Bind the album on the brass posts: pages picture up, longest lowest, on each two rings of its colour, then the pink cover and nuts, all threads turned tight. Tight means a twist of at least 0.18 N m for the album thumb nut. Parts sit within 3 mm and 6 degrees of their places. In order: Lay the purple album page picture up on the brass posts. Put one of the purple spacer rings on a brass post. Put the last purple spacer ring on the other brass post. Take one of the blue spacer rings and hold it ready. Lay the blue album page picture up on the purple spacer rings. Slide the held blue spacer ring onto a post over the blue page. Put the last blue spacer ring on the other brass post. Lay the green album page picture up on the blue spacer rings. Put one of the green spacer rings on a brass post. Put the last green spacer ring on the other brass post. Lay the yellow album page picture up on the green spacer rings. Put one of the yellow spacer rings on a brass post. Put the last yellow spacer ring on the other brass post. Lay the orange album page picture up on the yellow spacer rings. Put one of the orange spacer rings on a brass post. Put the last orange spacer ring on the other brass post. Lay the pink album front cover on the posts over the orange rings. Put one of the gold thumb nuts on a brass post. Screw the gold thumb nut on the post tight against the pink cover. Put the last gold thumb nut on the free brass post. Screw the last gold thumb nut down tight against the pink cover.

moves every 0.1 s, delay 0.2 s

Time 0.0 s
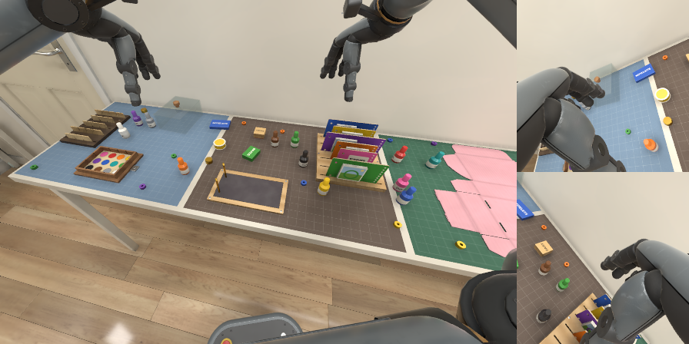C547 R545547365500600501487499599096t517487622i529606624m506607625r482607621e612534289 L441541351501600501513500401096t517513622i529394623m506393625r482393621e383536273 E492548

hold
R500498500 L500498500
R500493500e500493500 L500493500e500493500
R500486500e500486500 L500486500e500486500
R500480499e500481500 L500480499e500481500
R500475499e499479501 L500475499e501478501
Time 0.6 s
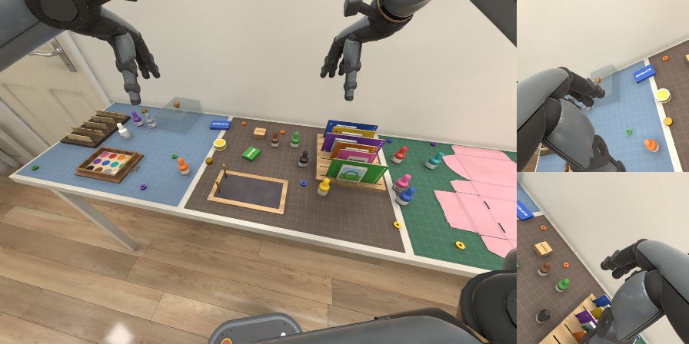C547 R545546365500600500487500599096t517487622i529606624m506607625r482607621e612535289 L441540351501600500513500401096t517513622i529394623m506393625r482393621e383537273 E492548

R500475500e499479501 L500475500e501478501
R500480500e500481500 L500480500e500481500
R500482500e500482500 L500482500e500482500
R500482500e500481500 L500482500e500482500
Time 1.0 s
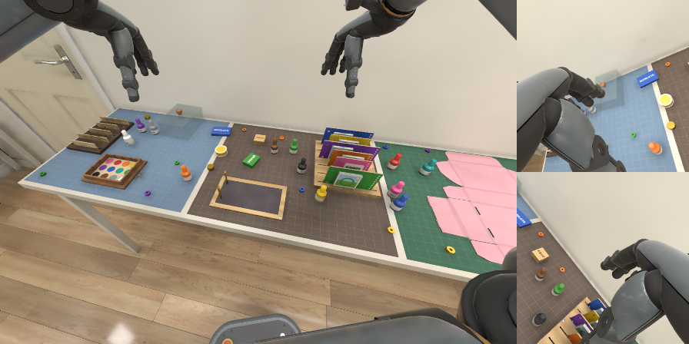C547 R545545365500600501487499599096t517487622i529606624m506607625r482607621e611534289 L441538351501600500513500401096t517513622i529394623m506393625r482393621e384536274 E492548

R500481500e500481500 L500481500e500481500
R500482499e500481500 L500482500e500481500
R500481499e500481500 L500481500e500481500
R500481500e500481500 L500481500e500481500
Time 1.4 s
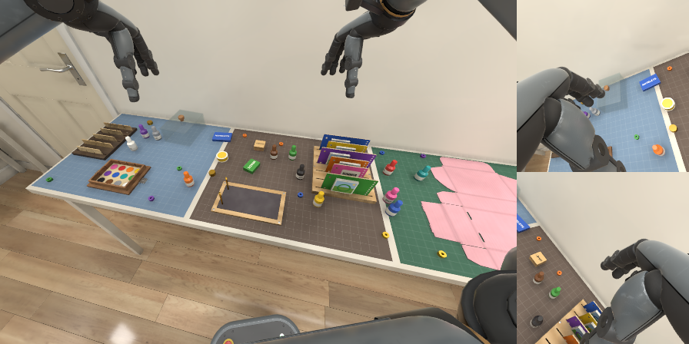C547 R545545365500600500487499599096t517487622i529606624m506607625r482607621e611535289 L441538351501600500513500401096t517513622i529394623m506393625r482393621e384536273 E492548

R500481500e500481500 L500481499e500481500
R500481500e500480500 L500481499e500481500
R500480500e500480500 L500480500e500480500
R500481500e500480500 L500481500e500480500
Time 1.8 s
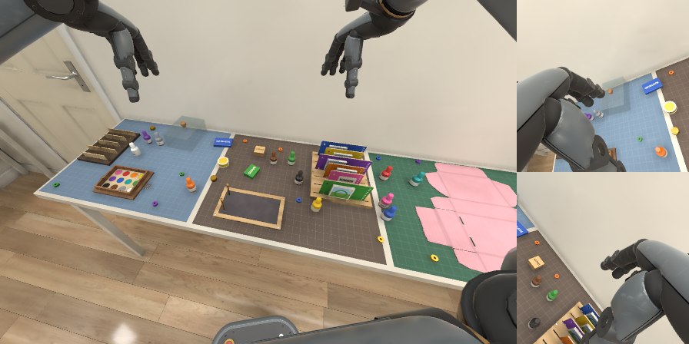C547 R545545365500600500487500599096t517487622i529606624m506607625r482607621e611535289 L441539351501600500513500401096t517513622i529394623m506393625r482393621e384536273 E492548

R500486500e501481498 L500486500e498482498
R500492500e502487498 L500492500e498488498
hold
L500500500
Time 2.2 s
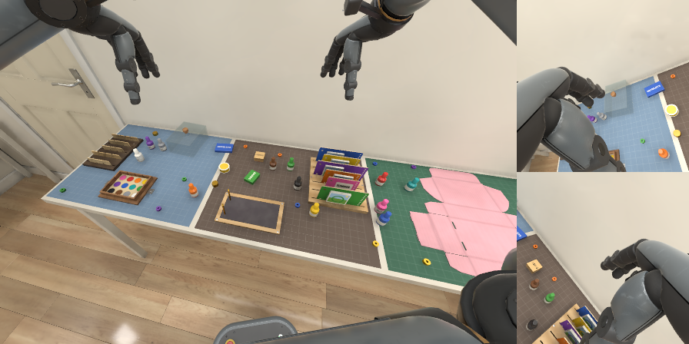C547 R546546365500600500487500599096t517487622i529606624m506607625r482607621e612535289 L441540351501600501513500401096t517513622i529394623m506393625r482393621e383537273 E492548

R500500500
hold
hold
E509506
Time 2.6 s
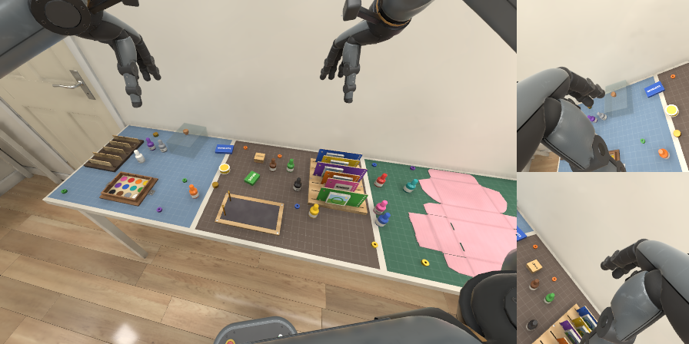C547 R545547365500600500487500599096t517487622i529606624m506607625r482607621e612535289 L441541351501600500513500401096t517513622i529394623m506393625r482393621e383537273 E492548

E528519
E546531
E547532
hold
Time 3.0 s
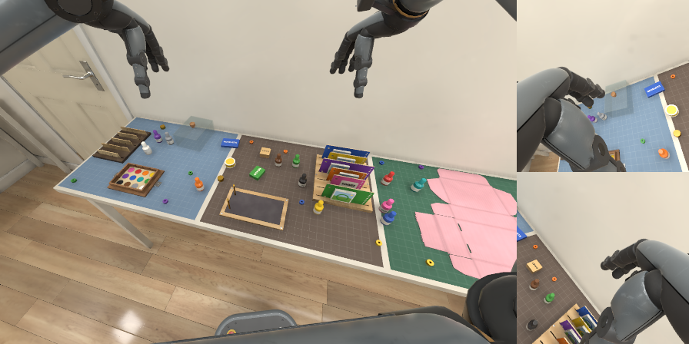C550 R553547363500600501493499600096t517487622i529606624m506607625r482607621e615534282 L448540355501600500507500400096t517513622i529394623m506393625r482393621e386536281 E496551

hold
hold
hold
hold
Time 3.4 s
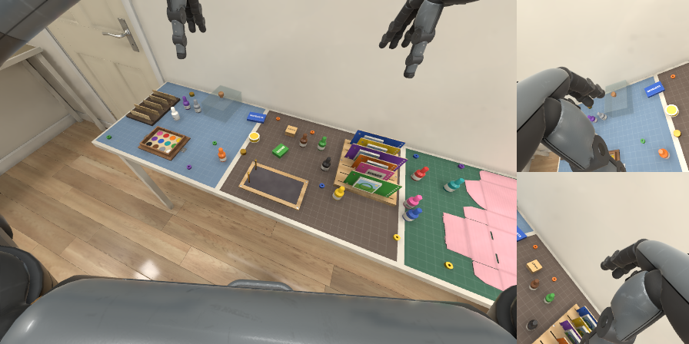C555 R570545356500600501507499600096t517487622i529606624m506607625r482607621e621532268 L465539363501600500494500400096t517513622i529394623m506393625r482393621e393534297 E504556

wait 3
Rr500495501
Rr502473499
Rr505441478
Rr504443453
Rr502467449
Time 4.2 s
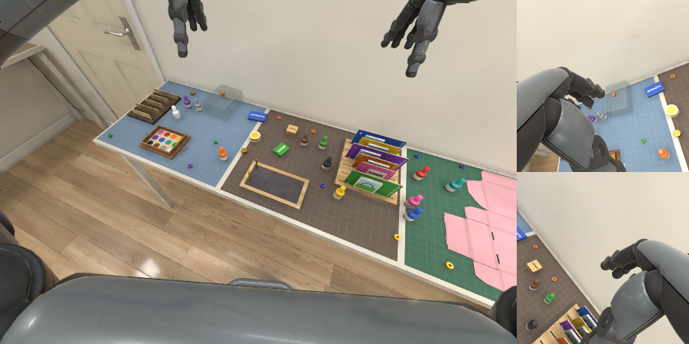C555 R571545356500600501507499600096t517487622i529606624m506607625r484587621e621532268 L465539363501600500494500400096t517513622i529394623m506393625r482393621e393534297 E504556

hold
Rr500499490
Rr500500497
hold
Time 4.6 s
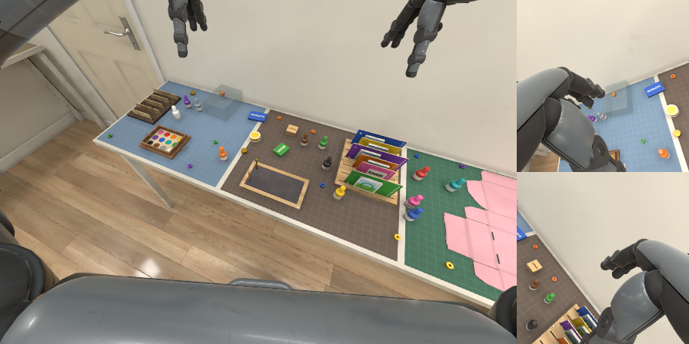C555 R571545356500600501507499600096t517487622i529606624m506607625r487540568e621532268 L465539363501600500494500400096t517513622i529394623m506393625r482393621e393534297 E504556

R498500500500500502500
R494501499500501505500
R489501498499502509500
R484501498498502513500
R480500497498503517500
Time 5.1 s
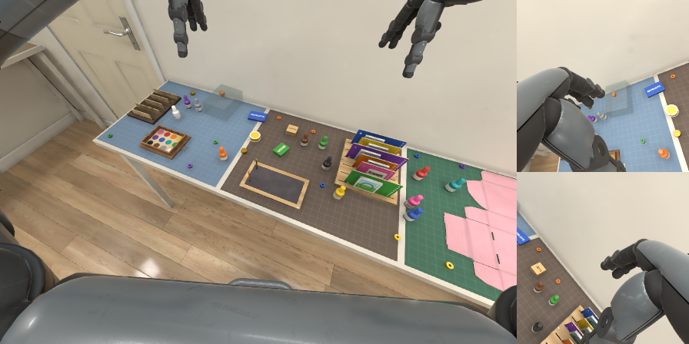C555 R569545355495600500508500600096t517487622i529606624m506607625r487540567e621533267 L465539363501600500494500400096t517513622i529394623m506393625r482393621e393534297 E504556

R477499496497505521500
R473496495495506526500e502507497
R471493494493507530500e502509497
R471488493490509534500e502510497
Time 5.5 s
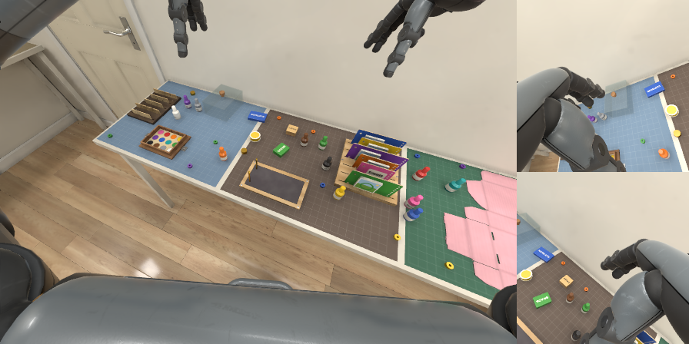C555 R559545354468595498513507599096t517487622i529606623m506607625r487540567e622535267 L465539363501600500494500400096t517513622i529394623m506393625r482393621e393534297 E504556

R471482493487510537500e503512496
R474476495484512541500e503511495
R479470497481514544500e503513494
R487464499477515546500e504514492
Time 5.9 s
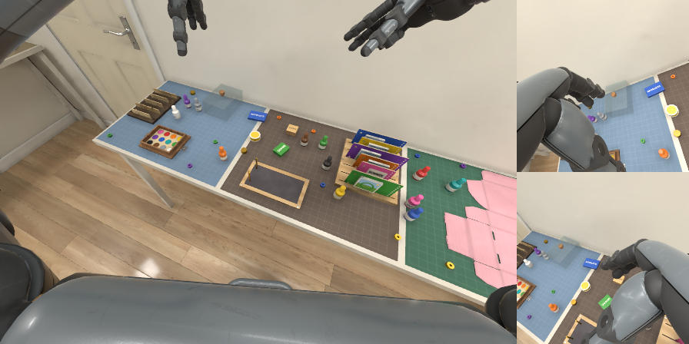C555 R546539351430571493517527595096t517487622i529606623m506607625r487540567e622539266 L465538363501600500494500400096t517513622i529394623m506393625r482393621e394534297 E504556

R497460502472515549500e503517493
R508458508468515552500e503517491
R520460514464515554500e503517490
R533464519460513555500e503516488
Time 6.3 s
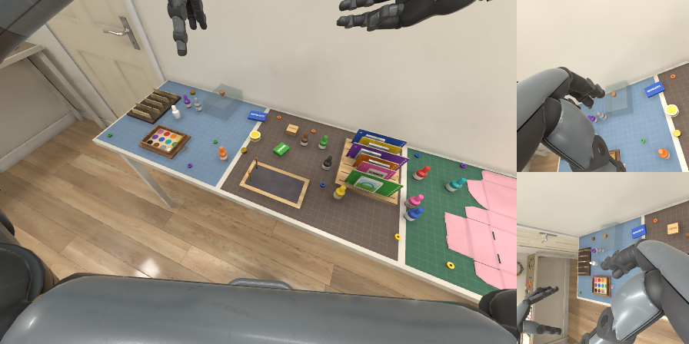C555 R540519352400498501499570572096t517487622i529606623m506607625r487540567e624544263 L465538363501600500494500400096t517513622i529394623m506393625r482393621e394534298 E504556

R546470523457512557500e503516487
R557480527455510559500e503516485
R566493530453508561500
R572508530452507563500
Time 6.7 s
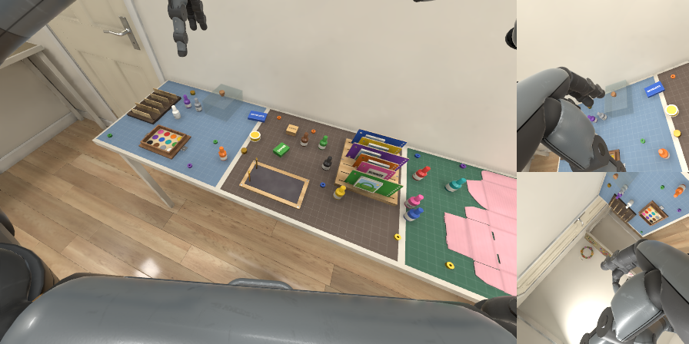C555 R557502362435437542443577528096t517487622i529606623m506607625r487540567e625551259 L465538363501600500494500400096t517513622i529394623m506393625r482393621e394534297 E504556

R575522528452505564500e502515482
R575536525454503566500e502512481
R572549519455503568500
R566559512457502568500
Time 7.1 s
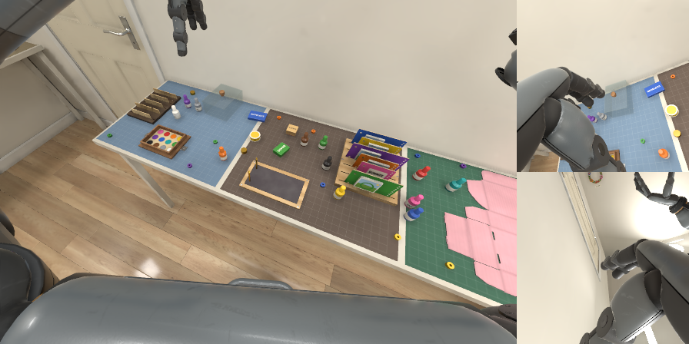C555 R590508376498455589400507501096t517487622i529606623m506607625r487540567e626557251 L465538363501600500494500400096t517513622i529394623m506393625r482393621e394534297 E504556

R559565505461502568500
R551569499463504567500
R546567493466506563500
R545558490470510554500e499505484
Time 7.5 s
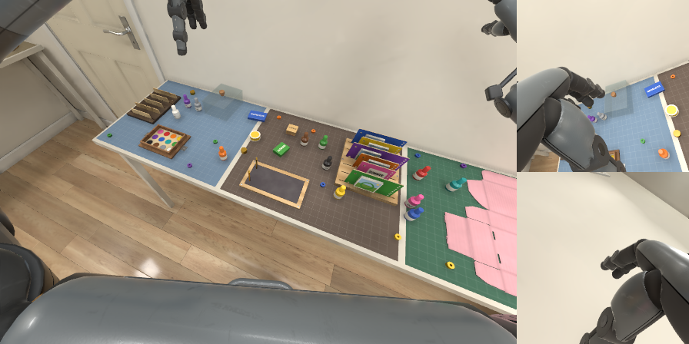C555 R618536380512526596440425528096t517487622i529606623m506607625r487540567e626561243 L465538363501600500494500400096t517513622i529394623m506393625r482393621e394534298 E504556

R545547489474512542500e499504490
R539540486476511533500e499504493
R531534484478508528500e499504495
R521529482480505526500e500501497
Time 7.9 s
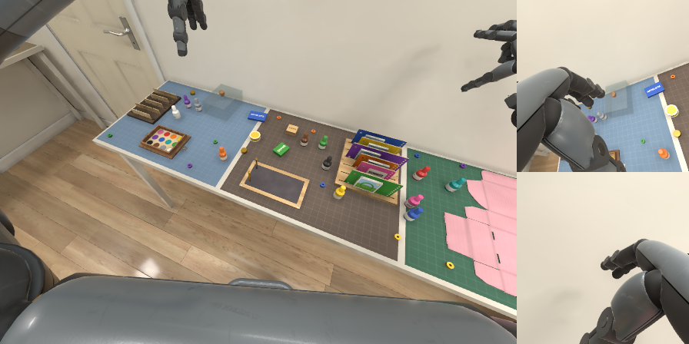C555 R634560376492562578503422562096t517487622i529606623m506607625r487540567e627563236 L465538363501600500494500400096t517513622i529394623m506393625r482393621e394534298 E504556

R512523481482502526500e500500498
R506517481485500526500e499503498
R501511482488498524500e499505500
R497506483490497522500e498507500
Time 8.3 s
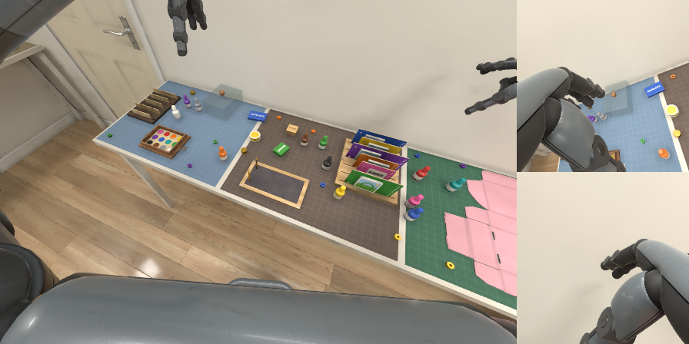C555 R643574366464574556538456582096t517487622i529606623m506607625r487540567e626564235 L465538363501600500494500400096t517513622i529394623m506393625r482393621e394534297 E504556

R495502485492496520500
R494500486494495518500
R493498488496495515500
R493497490497495512500
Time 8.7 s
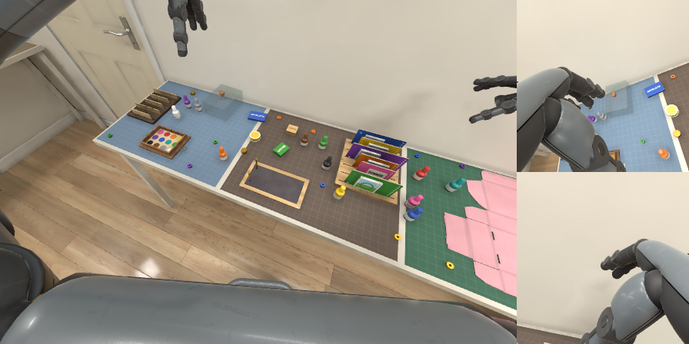C555 R641577360442567546544479587096t517487622i529606623m506607625r487540567e625567234 L465538363501600500494500400096t517513622i529394623m506393625r482393621e393534297 E504556

R495497492498496509500
R497497494499497506500
hold
R499500499500500501500
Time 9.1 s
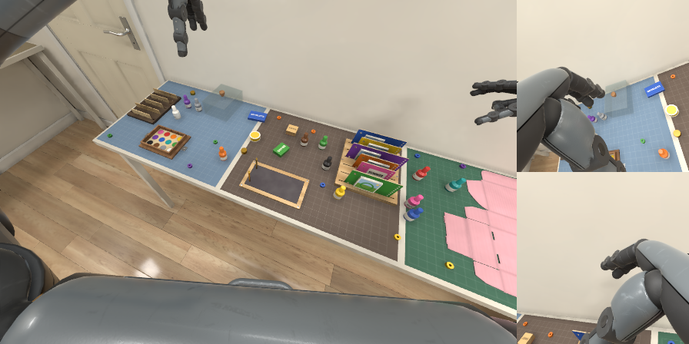C555 R638575355426556538541492591096t517487622i529606623m506607625r487540567e625569235 L465538363501600500494500400096t517513622i529394623m506393625r482393621e393534297 E504556

R500500499500500501500
hold
R500500500
R500502500t500503501i500498501m500497500
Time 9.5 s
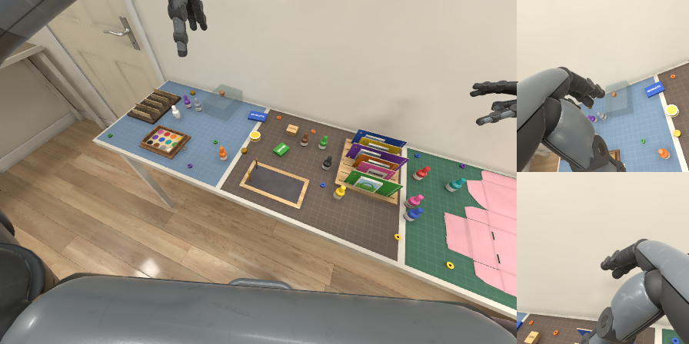C555 R637575354425554537540493591096t517487622i529606623m506607625r487540567e625569235 L465538363501600500494500400096t517513622i529394623m506393625r482393621e394534297 E504556

R500509500t500508502i499492501m500492500
R500518500t500512502i499489501m500488500
R500524500t500510501i499488500m500488500
R500526501t500511500i499489500m500488500
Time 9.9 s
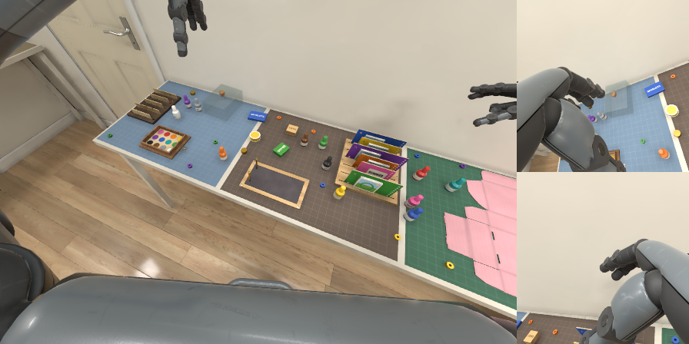C555 R638577354425554537540493591091t517493623i528600625m506601625r487540567e625570235 L465538363501600500494500400096t517513622i529394623m506393625r482393621e394534297 E504556

R500526500t500509499i499488500m500488500
R499525500t500510500i499488500m500488500
R500526500t500511500i499488500m500488500
R500526500t500511500i499488500m500488500
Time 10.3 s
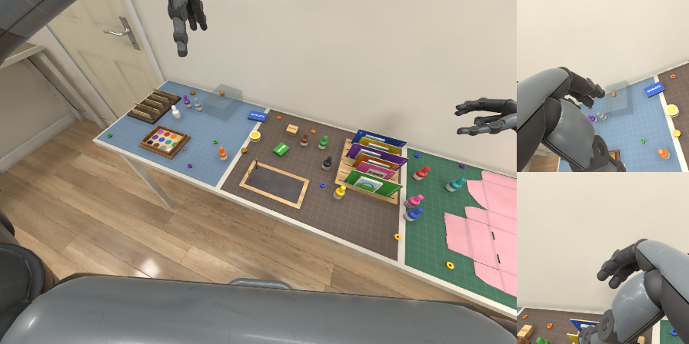C555 R637588354424554537540493591062t517506624i527584625m506585625r487540567e623575235 L465538363501600500494500400096t517513622i529394623m506393625r482393621e393534297 E504556

R500526500t500510500i499488500m500488500e497507501
R500526500t500509500i499494500m500490500
R500525500t500510500i500495500m500495500
R500526500499500499500t500502499i500496499m500498499
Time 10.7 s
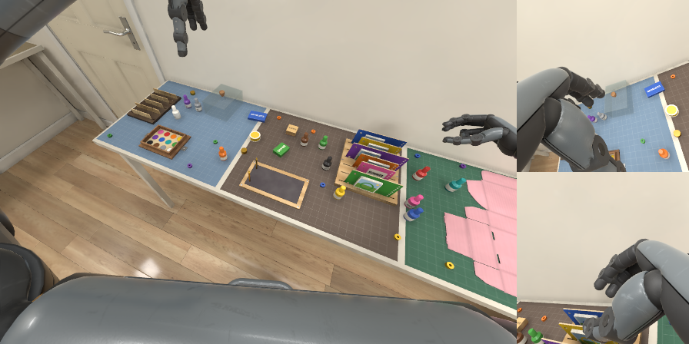C555 R637600354424554537540493591034t517519624i526569625m506570625r487540567e621579236 L465538363501600500494500400096t517513622i529394623m506393625r482393621e393534297 E504556

R500526500t501512497i499491498m500492498r500501498
R500525500t500503500i500499500m500499500r500501500
R500526500t500508498i500498499m500497499r500500499
R500525500t499497501i500503501m500503501r500500501
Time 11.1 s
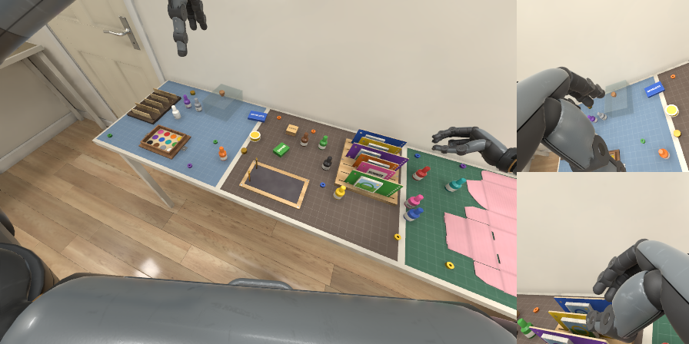C555 R637611354425555537540494592017t518529622i525562624m506563623r487541565e619583237 L465538363501600500494500400096t517513622i529394623m506393625r482393621e394534297 E504556

R500525500t499498501
R500525500r500500501
R500522500i500501500
R500519500
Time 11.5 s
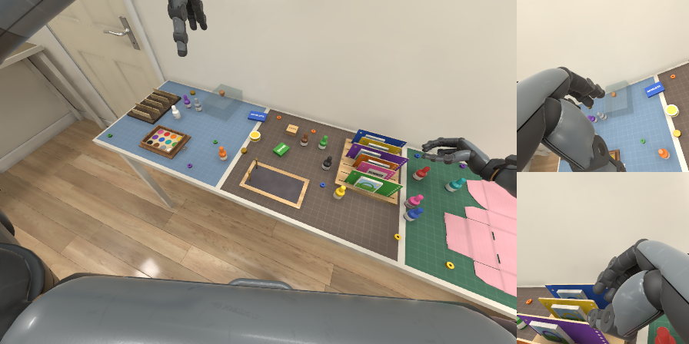C555 R637622354425555537540494592020t517528623i525565625m506565624r487541566e616588240 L465538363501600500494500400096t517513622i529394623m506393625r482393621e394534297 E504556

R500517500
R499514500
R500508500
hold
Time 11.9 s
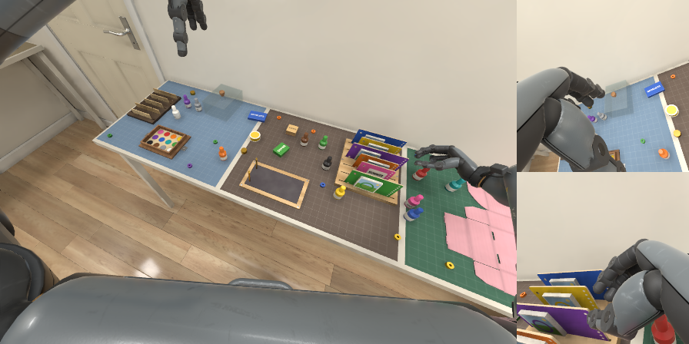C555 R637630354425555537540493592021t517528624i525565624m506565624r487541567e614591243 L465538363501600500494500400096t517513622i529394623m506393625r482393621e394534297 E504556

hold
hold
R495504500
R489509500500499500500
R487510502
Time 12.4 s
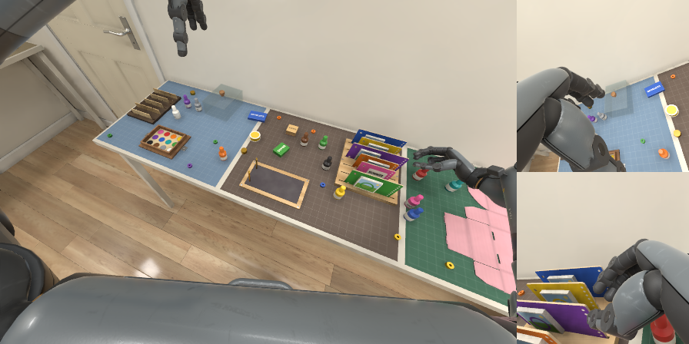C555 R637631354425555537540493592021t517528624i525565624m506565624r487541567e613591244 L465538363501600500494500400096t517513622i529394623m506393625r482393621e394534297 E504556

R488509504
R489508504e499502500
R489507504
hold
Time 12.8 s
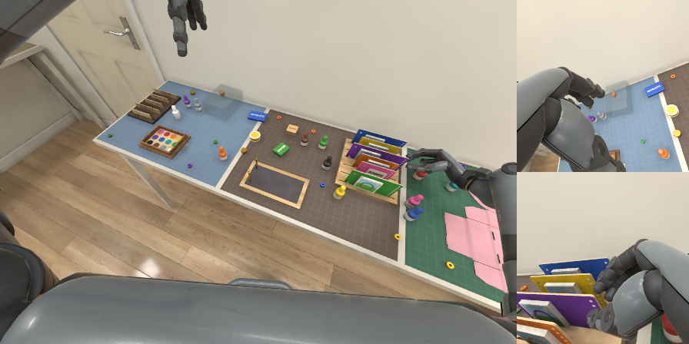C555 R633635355424555536539493592021t517528624i525565624m506565624r487541567e611593243 L465538363501600500494500400096t517513622i529394623m506393625r482393621e394534297 E504556

R498501501
hold
Rt500505500i500496500m500495500
hold
Rt500505500i500496500m500495500
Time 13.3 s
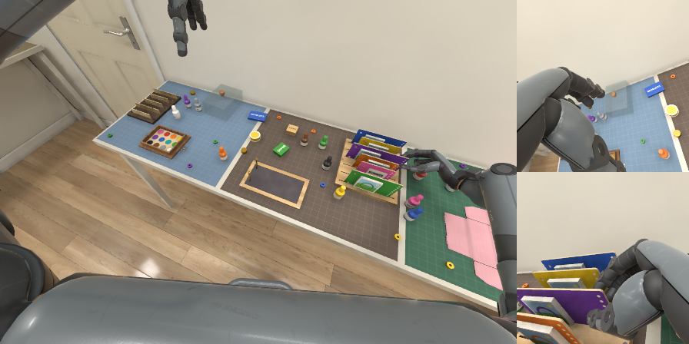C555 R630637356424555536539493592021t517528624i525565624m506565624r487541567e611594243 L465538363501600500494500400096t517513622i529394623m506393625r482393621e394534297 E504556

Rt500505500i500495500m500495500
Rt500504500m500495500
Rt500505500i500495500m500495500
Rt500505500i500495500m500501500
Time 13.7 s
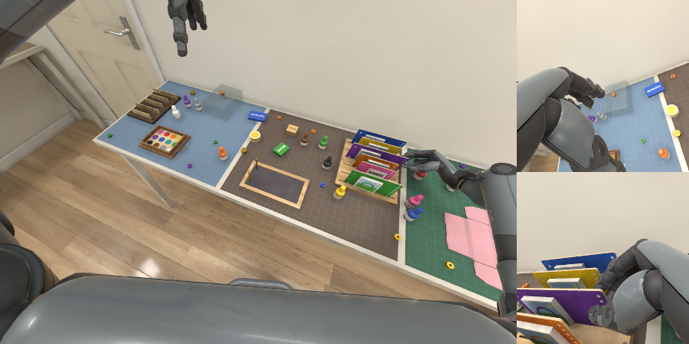C555 R630637356424555536539493592009t517534624i525560625m506559625r487541567e611594243 L465538363501600500494500400096t517513622i529394623m506393625r482393621e394534297 E504556

Rt500505500m500501499
Rt500502499i500498499m500497499
Rt502514494i499492496m500490496r500500498
Rt504525487i499485493m500485493r500500497
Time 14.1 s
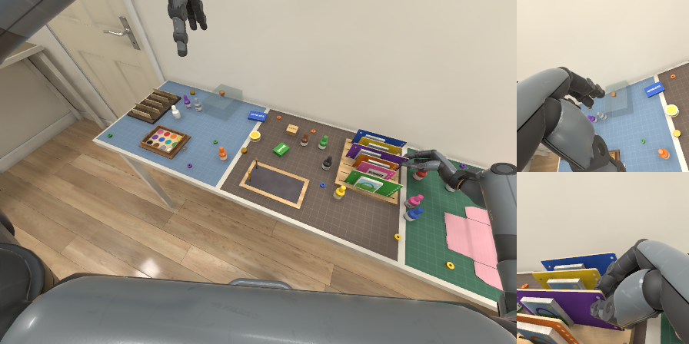C555 R630637356424555536539493592001t517539624i524557625m506558625r487541567e611594243 L465538363501600500494500400096t517513622i529394623m506393625r482393621e393534297 E504556

Rt505530484i499482492m500483491
Rr500500497
R500493499r500500497
R500480499r500500497
R500463499r500500497
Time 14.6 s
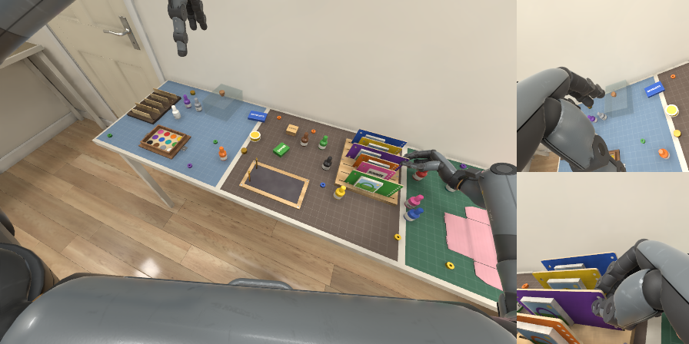C555 R630637356424555536539493592000t517542622i524555624m506555624r487541563e611594243 L465538363501600500494500400096t517513622i529394623m506393625r482393621e394534297 E504556

R500453498
R499450499500499501500m500485492r500501497
R500449500
R489456500495500503500e515475489
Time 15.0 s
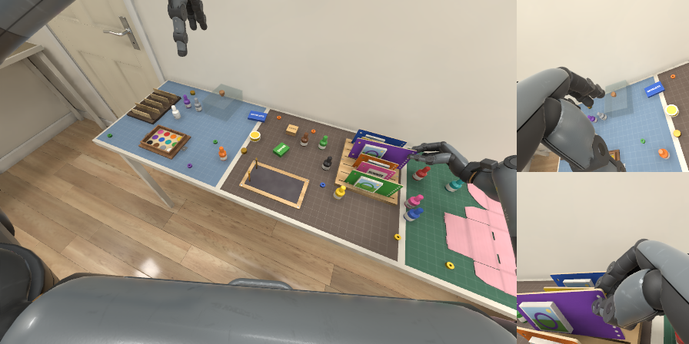C555 R630624356425555536539493592000t517542622i524555624m506554624r487541559e614590239 L465538363501600500494500400096t517513622i529394623m506393625r482393621e394534298 E504556

R469469498486500506500r500501499
R451483495478500509500
R441493494473501512500
R438499494471501513500
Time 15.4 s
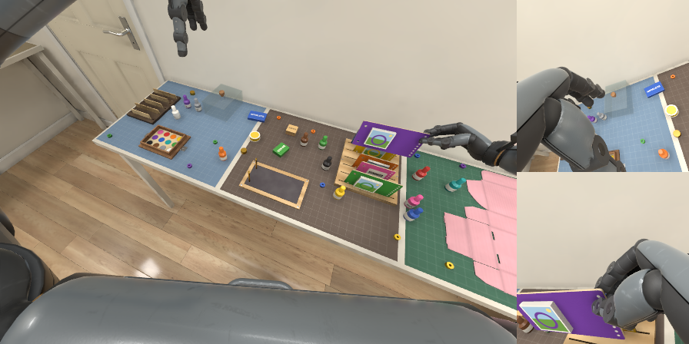C555 R624606355422555530539504592000t517542622i524555624m506555624r487542557e620579234 L465538363501600500494500400096t517513622i529394623m506393625r482393621e393534297 E504556

R438501495471501513500
R438501495471501512500
R438501494470501512500
R438501493470501512500
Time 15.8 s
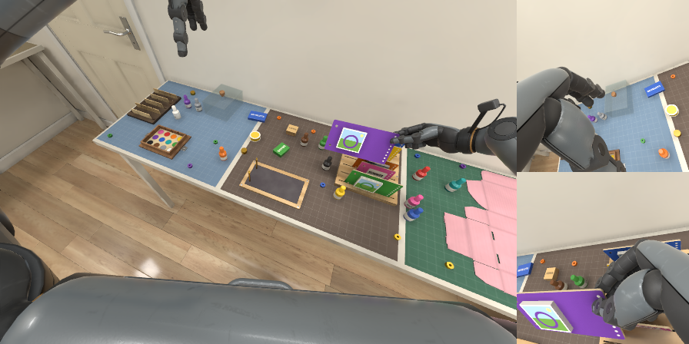C555 R598605352414549510536547580000t517542622i524555624m506554624r486542557e625568236 L465538363501600500494500400096t517513622i529394623m506393625r482393621e394534297 E504556

R438501494470502512500
R438501494471502512500
R438502493471501513500
R441509493472501512500
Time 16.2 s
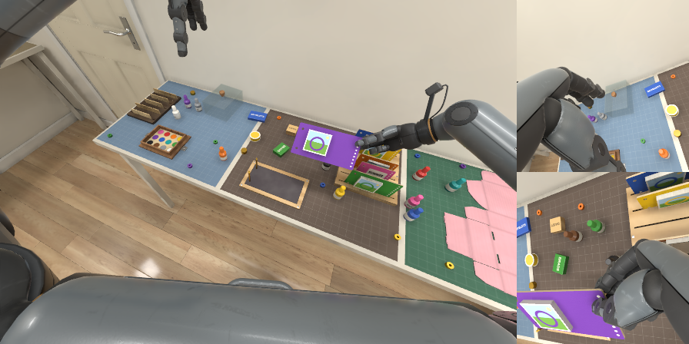C555 R571605349406534494527582550000t517542622i524556624m506554624r486542557e625567248 L465538363501600500494500400096t517513622i529394623m506393625r482393621e394534298 E504556

R446518494474501510500
R456530495480501508500
R470541497486501506500
R484543498492500504500
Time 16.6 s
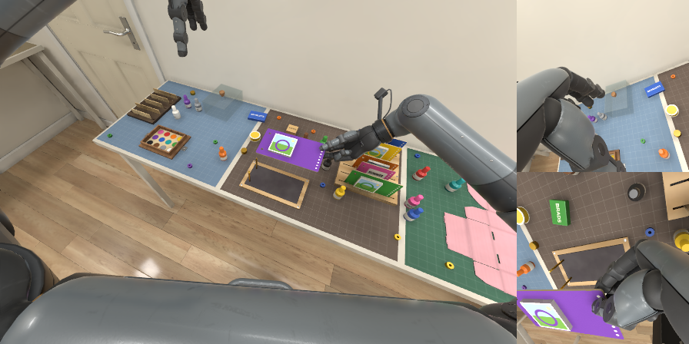C555 R545609345402514486512599511000t517542622i524556624m506554624r486542557e618575262 L465538363501600500494500400096t517513622i529394623m506393625r482393621e394534297 E504556

R494537499
R499524499
R500510500
hold
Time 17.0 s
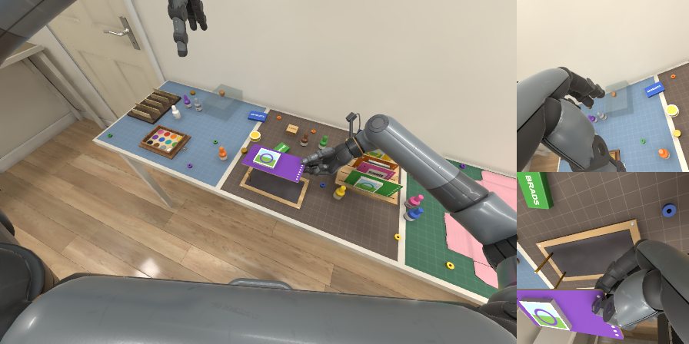C555 R536625344401505484506600497000t517542622i524556624m506554624r486542557e611584266 L465538363501600500494500400096t517513622i529394623m506393625r482393621e394534297 E504556

R500500500
Rt504528486m500484491
R501502500501501499500
R501507501503500498500
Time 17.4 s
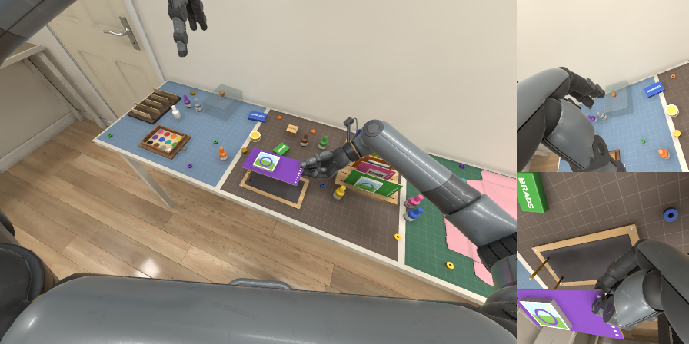C555 R536628344401505484506600498000t517542622i524556624m506554624r486542557e611585266 L465538363501600500494500400096t517513622i529394623m506393625r482393621e394534297 E504556

R501510502504499497500
R501510502504500496500
R502507502504500497500
R501504501
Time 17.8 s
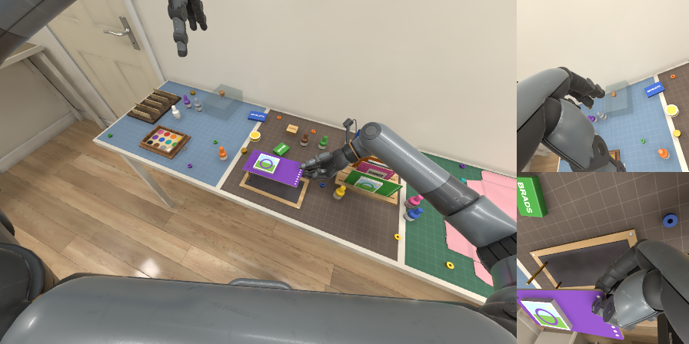C555 R537631345402509484509600501000t517542622i524555624m506554624r486542557e610585266 L465538363501600500494500400096t517513622i529394623m506393625r482393621e393534297 E504556

R500501500
hold
hold
R500504499500500501500
